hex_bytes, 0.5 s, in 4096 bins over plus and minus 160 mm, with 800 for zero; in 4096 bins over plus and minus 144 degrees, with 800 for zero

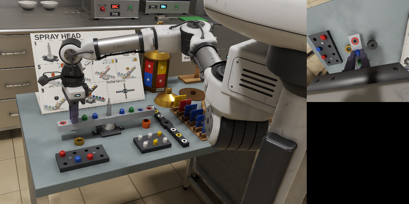R -211 514 837, 0 100 -1, -45 1 89, 16. Base. Camera 590, 4 46 89, 100 -9 0

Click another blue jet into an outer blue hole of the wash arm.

8008057DD800800800FED800800800
